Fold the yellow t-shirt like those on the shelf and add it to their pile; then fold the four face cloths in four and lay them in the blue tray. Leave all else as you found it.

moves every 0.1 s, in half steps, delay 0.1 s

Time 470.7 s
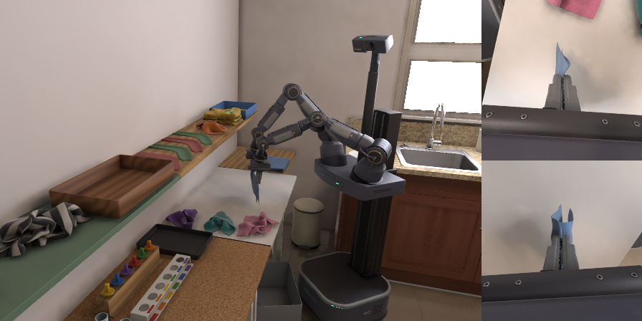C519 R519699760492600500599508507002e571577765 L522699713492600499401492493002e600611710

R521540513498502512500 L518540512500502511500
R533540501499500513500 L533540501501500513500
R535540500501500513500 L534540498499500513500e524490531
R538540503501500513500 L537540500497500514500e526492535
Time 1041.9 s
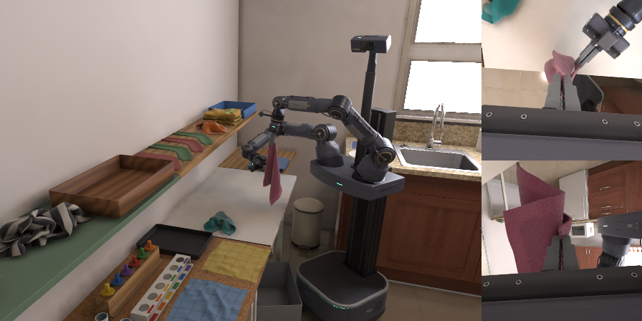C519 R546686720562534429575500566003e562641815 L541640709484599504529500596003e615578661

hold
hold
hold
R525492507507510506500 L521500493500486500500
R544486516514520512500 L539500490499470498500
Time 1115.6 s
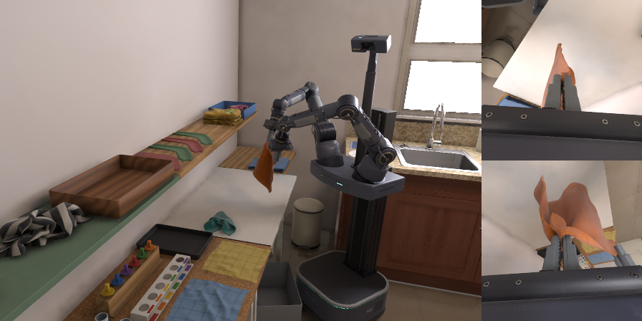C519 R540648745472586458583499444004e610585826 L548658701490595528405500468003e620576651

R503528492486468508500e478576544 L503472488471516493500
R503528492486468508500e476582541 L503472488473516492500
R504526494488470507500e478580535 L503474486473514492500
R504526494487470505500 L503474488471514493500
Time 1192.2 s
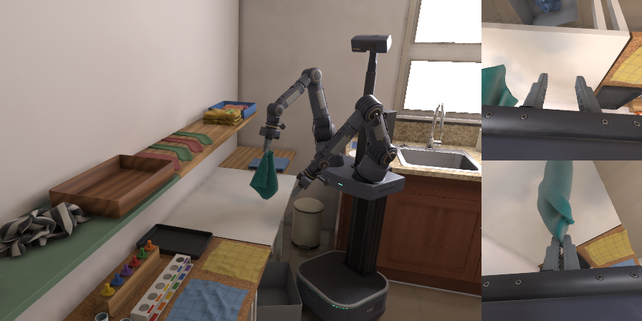C519 R535648713481597482567500426004e602554768 L566687657448582523463503407040e639576624

R532458575505506496500 L503484553517528523500
R530460576505506496500 L502484551517528523500
R531458578503506497500 L502484551517528523500
R530460574503506497500 L503482553518528523500
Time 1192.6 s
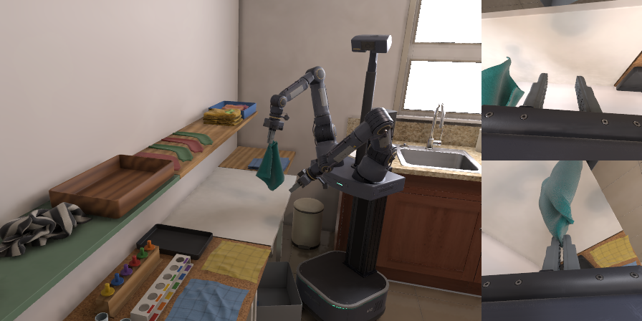C519 R542639731483597485564500423004e611555785 L566683669442568545443506418040e645590608

R520476546 L503482553516526522500
R510492518 L504484550516526522500
R503498501502500499500 L504484550517528523500
L506482550518528523500
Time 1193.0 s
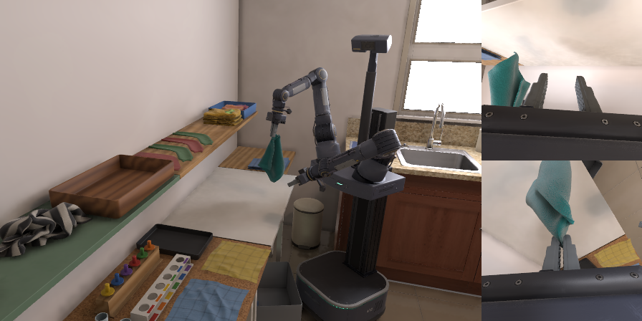C519 R545636737484598487563500422004e614557791 L566681678442555561430505429040e650612596

L506480550518526523500
L505482548516526522500
L504488531510516513500
hold
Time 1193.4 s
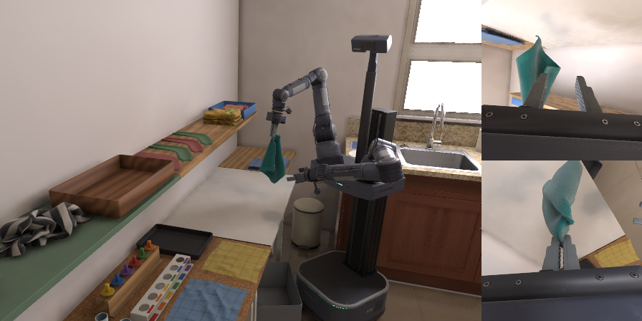C519 R545635737484598487563500422004e614557791 L567677688448538576418500443040e653636591

hold
hold
hold
hold
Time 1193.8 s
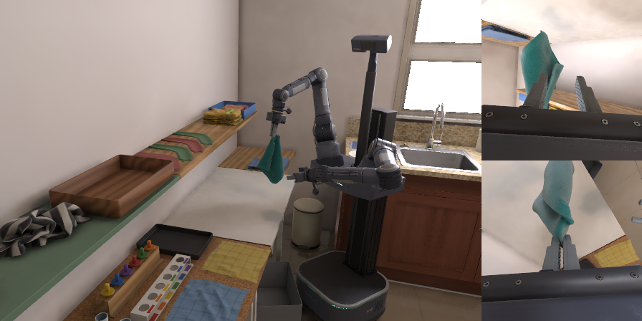C519 R545635737484598487563500422004e614557791 L567677688448538577417500444040e653636591

L501500502
R503500501
hold
hold
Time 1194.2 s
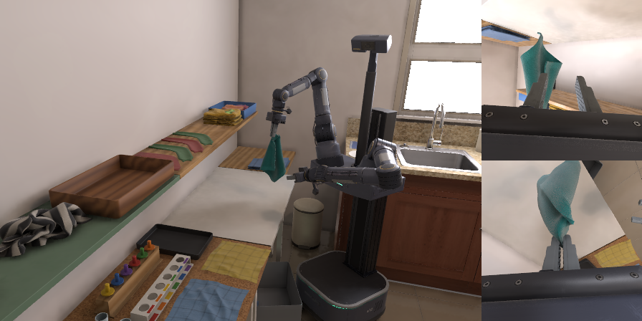C519 R545636737484598487563500422004e614557791 L567677688448538577417501444040e653636591

hold
hold
hold
hold
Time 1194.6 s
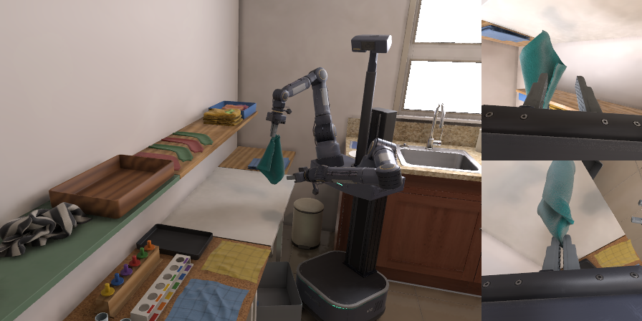C519 R545636737484598487563500422004e614557791 L567677688448538577417501444040e653636591

hold
hold
hold
hold
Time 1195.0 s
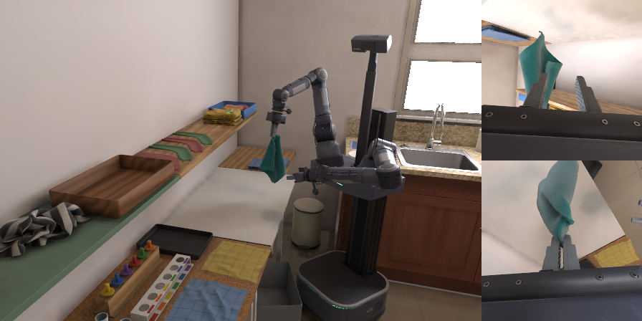C519 R545636737484598487563500422004e614557791 L567677688448538577417501444040e653636591

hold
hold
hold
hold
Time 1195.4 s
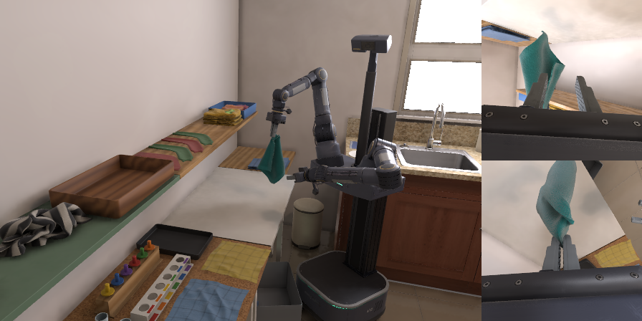C519 R545636737484598487563500422004e614557791 L567677688448538577417501444040e653636591

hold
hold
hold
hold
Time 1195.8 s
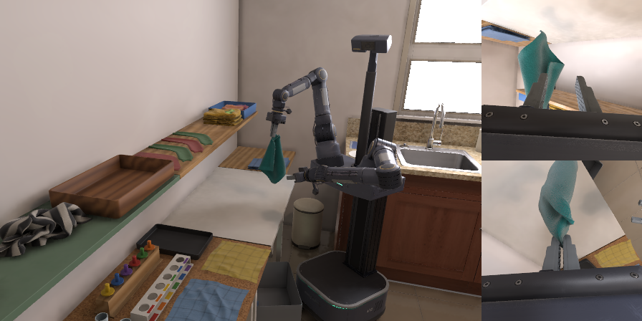C519 R545636737484598487563500422004e614557791 L567677688448538577417501444040e653636591

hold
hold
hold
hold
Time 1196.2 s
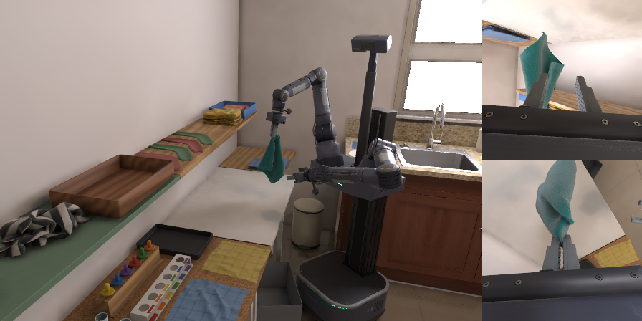C519 R545636737484598487563500422004e614557791 L567677688448538577417501444040e653636591

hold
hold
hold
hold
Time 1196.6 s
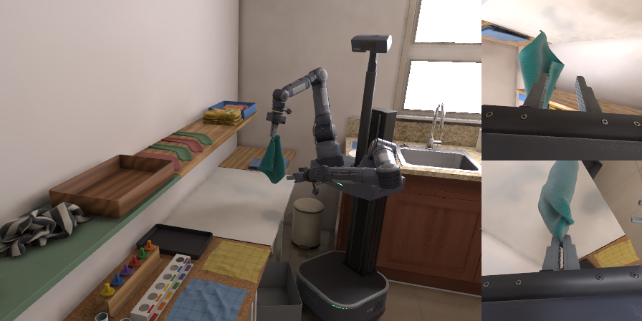C519 R545636737484598487563500422004e614557791 L567677688448538577417501444040e653636591

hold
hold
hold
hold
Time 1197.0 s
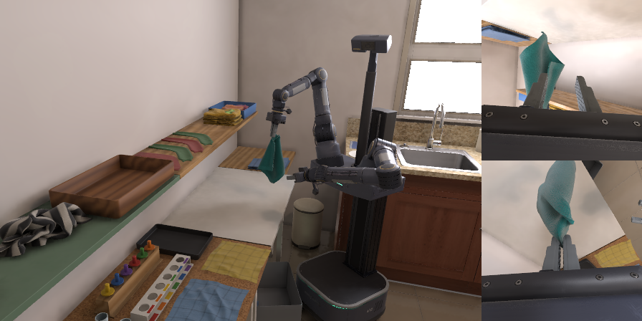C519 R545636737484598487563500422004e614557791 L567677688448538577417501444040e653636591

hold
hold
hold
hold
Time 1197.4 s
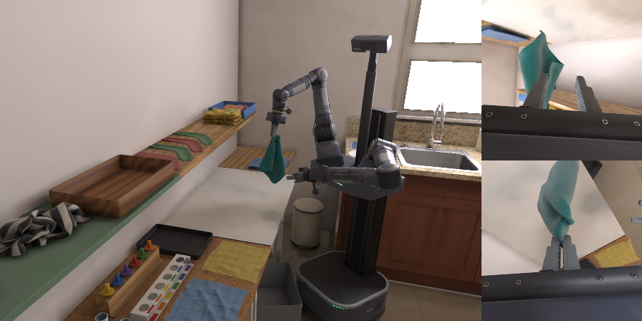C519 R545636737484598487563500422004e614557791 L567677688448538577417501444040e653636591

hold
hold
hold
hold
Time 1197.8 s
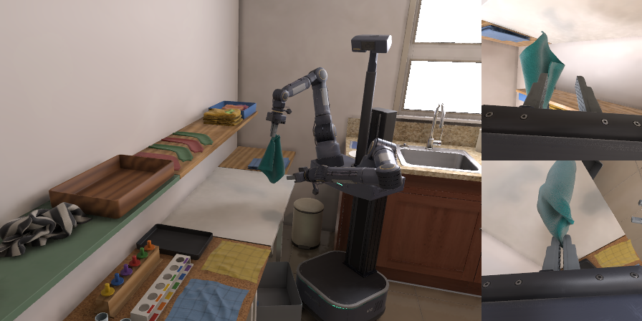C519 R545636737484598487563500422004e614557791 L567677688448538577417501444040e653636591

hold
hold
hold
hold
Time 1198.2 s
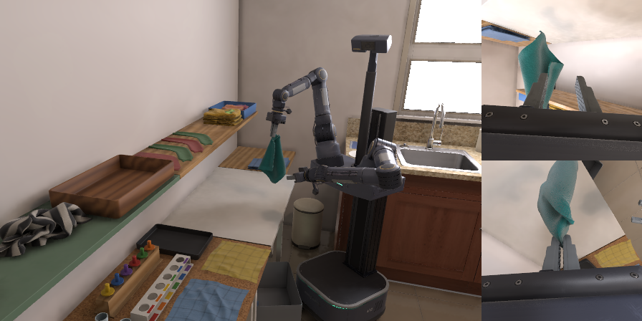C519 R545636737484598487563500422004e614557791 L567677688448538577417501444040e653636591

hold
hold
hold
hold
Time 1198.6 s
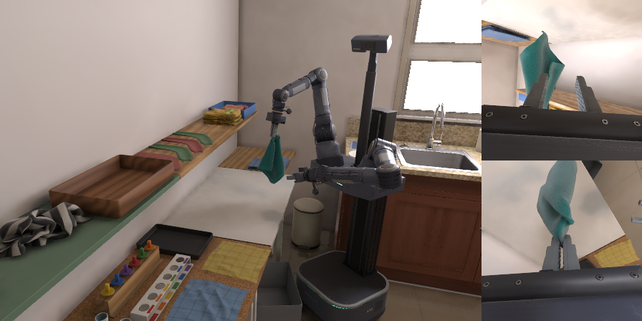C519 R545636737484598487563500422004e614557791 L567677688448538577417501444040e653636591

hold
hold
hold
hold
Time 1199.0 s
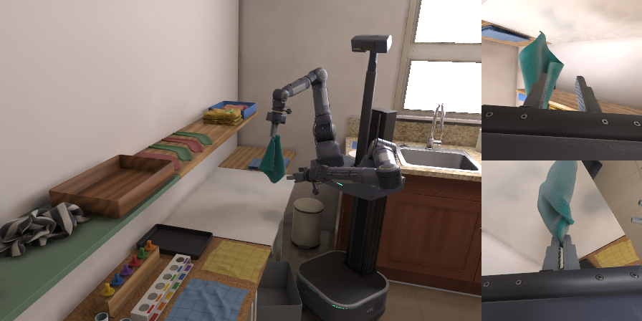C519 R545636737484598487563500422004e614557791 L567677688448538577417501444040e653636591

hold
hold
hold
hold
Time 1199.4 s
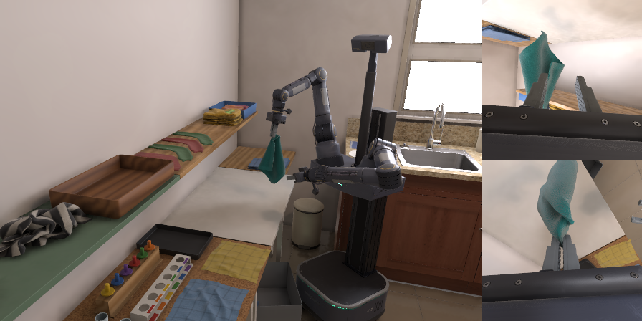C519 R545636737484598487563500422004e614557791 L567677688448538577417501444040e653636591

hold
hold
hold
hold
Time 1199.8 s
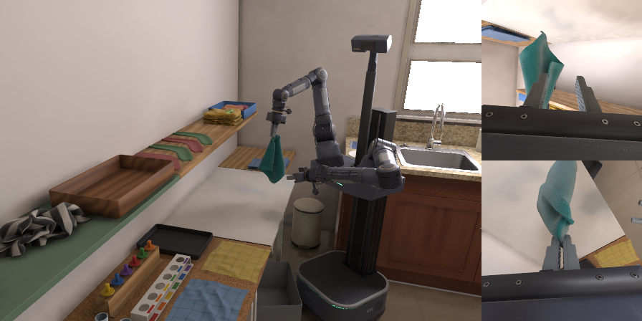C519 R545636737484598487563500422004e614557791 L567677688448538577417501444040e653636591

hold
L502500506
L501500523501492502500
L502500545501484502497
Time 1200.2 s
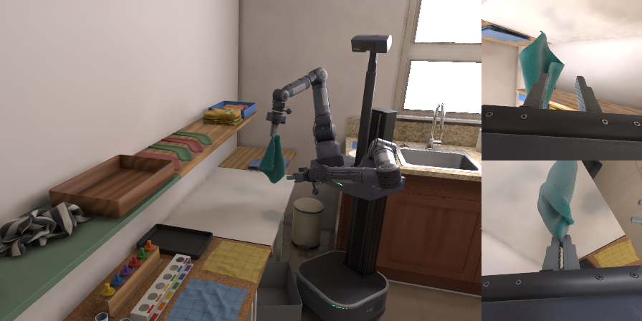C519 R545636736484598487563500422004e614557791 L567677690447537576418501442040e651634592

R503498501 L502498556501480502500
L502496556501478502500
L501496554501478502500
L500498552501478502500
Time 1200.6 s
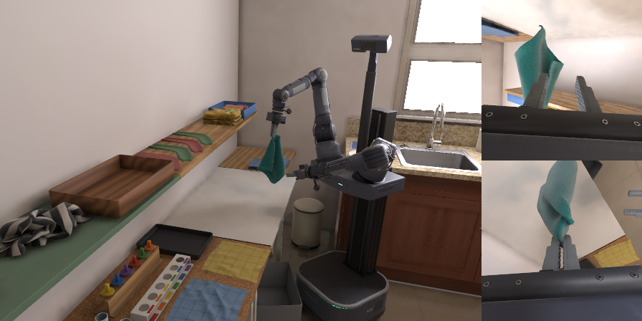C519 R545636736484598487563500422004e614557791 L567677701436536568427500431037e634613603

L500498552501478502500
L502498551501478502497
L502498551501478502500
L503500549501478502500
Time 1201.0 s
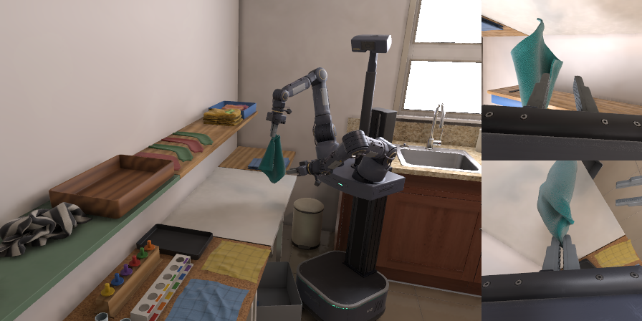C519 R545636736484598487563500422004e614557791 L567677712426535557439500421034e618607618

L503500532501486502500
L503500512
hold
L502498499500500500500
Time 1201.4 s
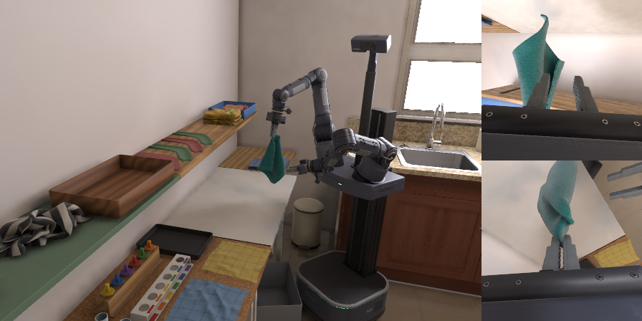C519 R545636736484598487563500422004e614557791 L567677716422534553444500417034e612608624

hold
hold
L479506522502500504500
L455514543502498506496
L444520557504498505500
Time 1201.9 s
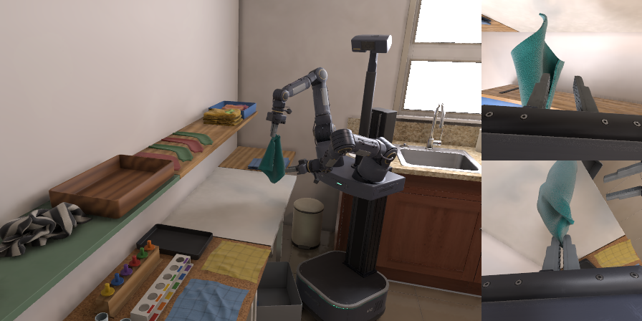C519 R545636736484598487563500422004e614557791 L563679720421533553444500417034e608611628

L444518552504498505500
L453512542
L462508529502498504500
L470504521
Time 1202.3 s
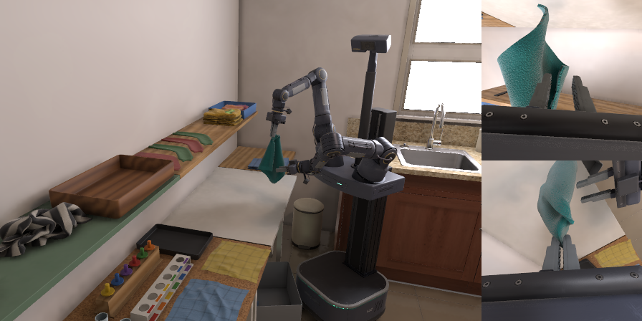C519 R545636737484598487563500422004e614557791 L551682729420529552446500416030e602616637

L469504520500500500500
L469504520
L469504520
L482502514
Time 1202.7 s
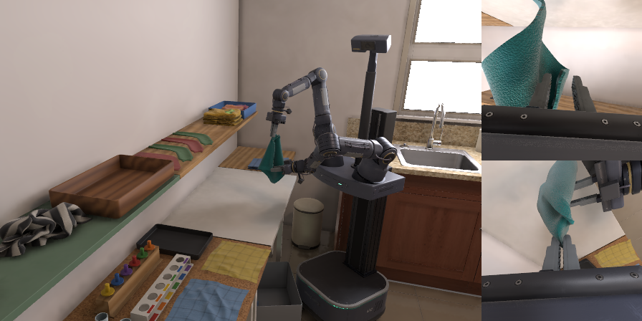C519 R545636737484598487563500422004e614557791 L544683734420530552445500416030e600618641

hold
hold
hold
hold
hold
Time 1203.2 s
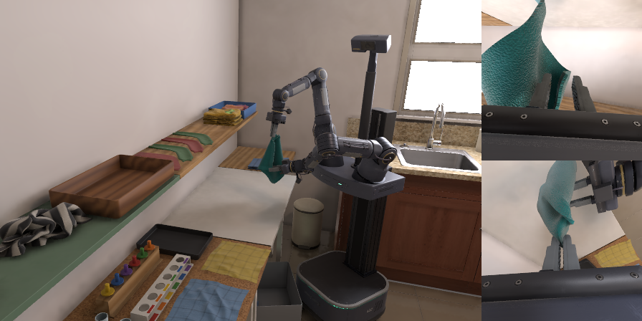C519 R545636737484598487563500422004e614557791 L544683734420530552445500416030e599618642

hold
L503498497
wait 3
L503498501500500500470
hold
hold
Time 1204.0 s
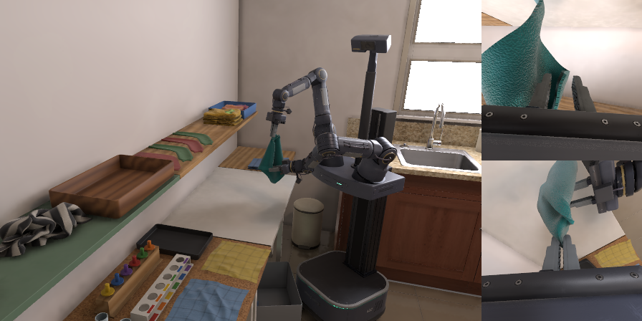C519 R545636737484598487563500422004e614557791 L544683734420530552445500416030e599618642

hold
hold
hold
hold
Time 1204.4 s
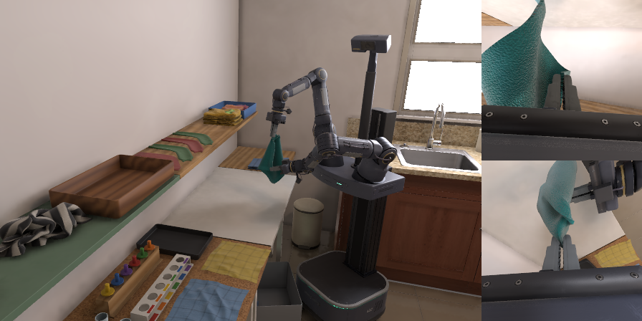C519 R545636737484598487563500422004e614557791 L544683734420530552445500416002e599618642

hold
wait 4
R502498506499494503500 L502492484492508492500
R501498513497488503500 L502486469486514482500
R502498519495484504500 L503480457482518477500
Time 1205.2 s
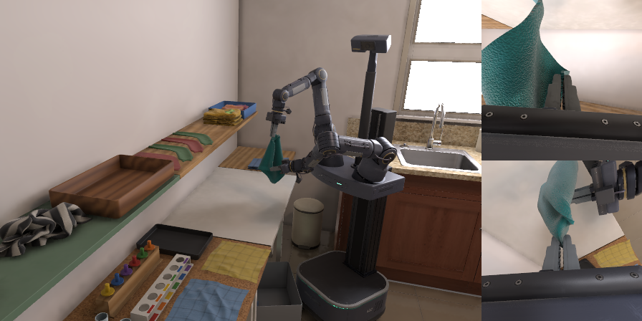C519 R544636738483597484567500426004e615557792 L544682730426539555440500420002e602611640

R502498519497482503500 L505480461482520477500
R501498517497482503500 L504480459481520476500
R500500515496482506500 L505480461481520476500
R497504514494482507500 L508476462480520478500
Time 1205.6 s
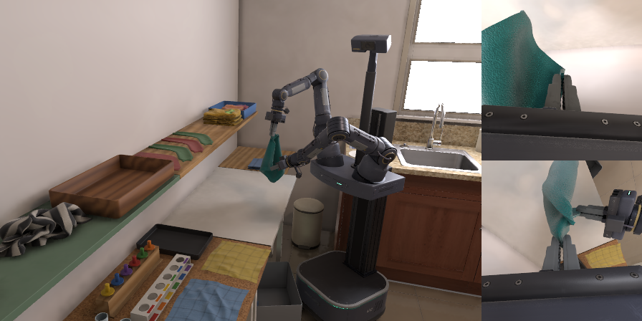C519 R544636741483597480575500434004e617559796 L545678723440555557431500427002e610594638

R496506515493482505500 L508474464477520482500
R494508511493482505500e502508514 L511472465477520482500
R494508511492482506500e503510516 L512474467476520480500
R496510510491482508500e502508514 L511472465476520480500
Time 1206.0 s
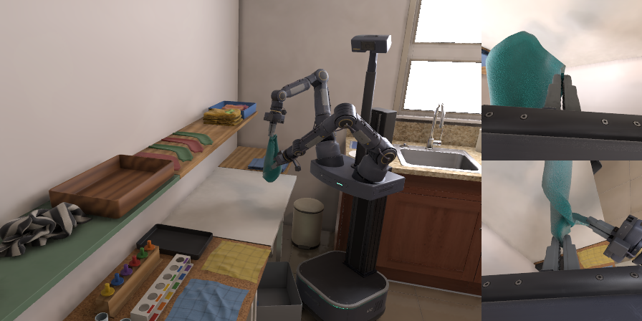C519 R542638744482594472583499445004e618561799 L546672715458573554421499439002e618581644

R496510510492482506500e502504510 L511472465477520482500
R497514508492482506500e499504507 L508472468476518484500
R497518503490482507500e499504507 L507472471474520485500
R501520502488484507500 L507470475474520485500
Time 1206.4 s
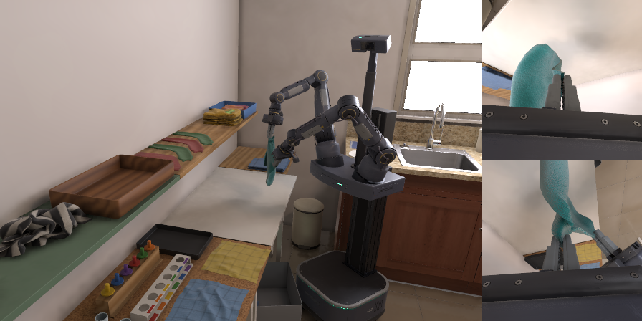C519 R541642746482591463590500456004e618562801 L547667708474586544413499451002e621575650

R501520502487482505500 L506470473474520485500e501484539
R502520504489482505500 L506470473475518487500
R501520502489482505500 L506470473473520488500
R501522497487484505500 L505470476471520488500
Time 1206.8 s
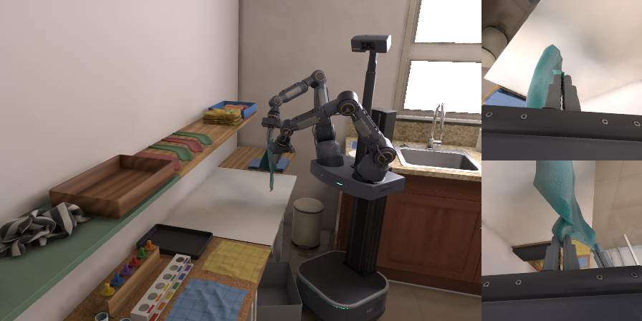C519 R540646746484587453594499467004e616562802 L548661703488595530407500463002e621572657

R502526495485482506500 L503470481472520490500
R502528495485482506500 L504472485472518490500
R503528492484482504500 L504470485470518491500
R503528492486484504500 L504470485471520493500
